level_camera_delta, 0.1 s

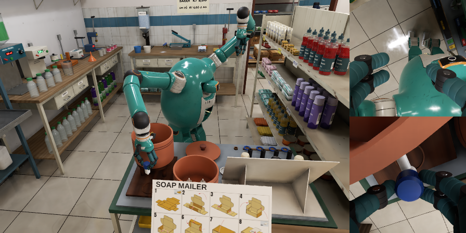R -157 691 838, 0 100 2, 89 1 -46, 24, tips 0 -21 145, 12 21 146, -12 20 146. L 409 355 1521, 0 100 0, -60 0 -80, 43, tips 0 31 145, 12 -30 146, -12 -30 146. Base. Camera 1666, -2 47 88, 100 4 0

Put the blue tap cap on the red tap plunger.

R499500500516545503485t500508497i500492498m500494498 L500500500500500500501t500501501i500499501m500499501 B500500500
